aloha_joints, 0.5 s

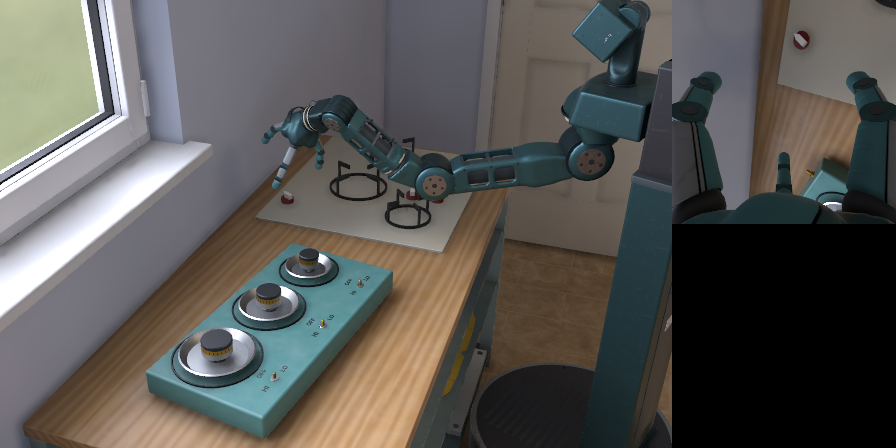R joints -37 73 60 -38 -75 -150, 690 327 181, 47 -2 -88, -88 5 -47, 148, tips 0 -83 153, 72 42 153, -72 42 153. Torso joints 389. Base. Camera -524 1606 1004, 56 -67 -49, -77 -63 -1
[-0.651, 1.275, 1.052, -0.669, -1.307, -2.622, 1.00, 0.000, -0.083, 0.153, 0.072, 0.042, 0.153, -0.072, 0.042, 0.153, 0.389, 0.000, 0.000, 0.000]

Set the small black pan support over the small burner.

[-0.556, 1.315, 0.983, -0.718, -1.332, -2.577, 1.00, 0.000, -0.083, 0.153, 0.072, 0.042, 0.153, -0.072, 0.042, 0.153, 0.389, 0.000, 0.000, -0.001]
